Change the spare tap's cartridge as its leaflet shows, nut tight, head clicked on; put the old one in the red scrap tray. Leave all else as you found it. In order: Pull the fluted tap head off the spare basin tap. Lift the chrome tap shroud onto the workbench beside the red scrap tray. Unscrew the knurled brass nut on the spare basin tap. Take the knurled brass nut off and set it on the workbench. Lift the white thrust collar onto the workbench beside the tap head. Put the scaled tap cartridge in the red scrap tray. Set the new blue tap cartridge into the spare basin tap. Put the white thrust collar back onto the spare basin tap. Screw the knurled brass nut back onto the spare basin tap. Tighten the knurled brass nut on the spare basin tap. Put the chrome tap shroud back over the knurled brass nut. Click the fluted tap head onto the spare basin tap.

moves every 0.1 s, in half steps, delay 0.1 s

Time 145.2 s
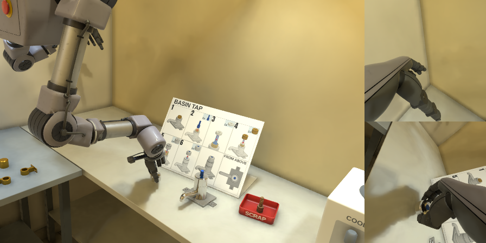C521 R488653509527596507474500597033t514523624i523571625m505571625r488541558l473539553e425580435 L403561658544587523529510405096t515512623i526395624m505394625r484394622l460398603e341568574

R570420483499516502500
R583426480500518500500r500501499l500501499
R588440478500520500500
R595464477500522500500
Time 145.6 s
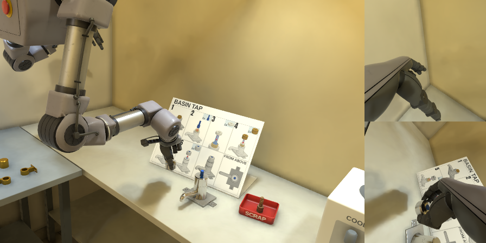C521 R502637505527596504486500599033t514523624i523571625m505571625r488542557l472539552e436579426 L403561658544587522529510405096t515512623i526395624m505394625r484394622l460398603e341568574

R598484476501524498500
R583500480501520498500
R560506486501514498500
R537506491500510500500
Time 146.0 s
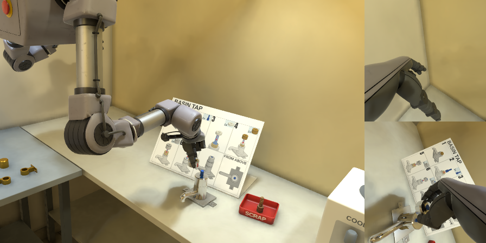C521 R522632500527596500501500600033t514523624i523571625m505571625r488542556l472540551e454577420 L403561658544587522529510405096t515512623i526395624m505394625r484394622l460398603e341568574

R523504493498506499500
R513504495
R505502498501502498500
hold
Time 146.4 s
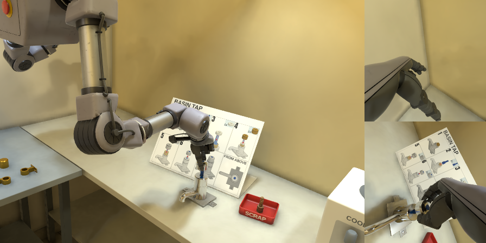C521 R528634498527596498506500600033t514523624i523571625m505571625r488542556l472540551e458576419 L403561658544587523529510405096t515512623i526395624m505394625r484394622l460398603e341568574

R500500500
hold
Rt506538485r500501499
hold
hold
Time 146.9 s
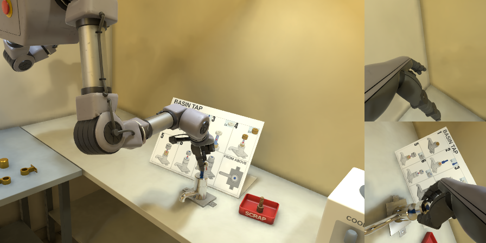C521 R528634498528596498507500600033t515523624i523571625m505571625r488543556l472540551e458576419 L403561658544587523529510405096t515512623i526395624m505394625r484394622l460398603e341568574

R499504497
R501508494
R501512494
R501512498
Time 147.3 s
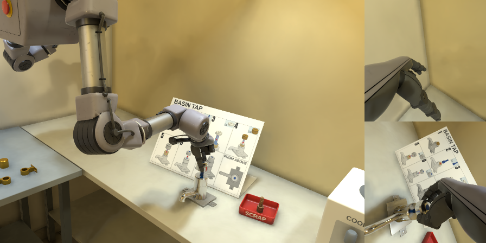C521 R528634498528596499507500600033t515523624i523571625m505571625r488543555l472540551e458576419 L403561658544587523529510405096t515512623i526395624m505394625r484394622l460398603e341568574

R500510500
R500506500
R498504499
hold
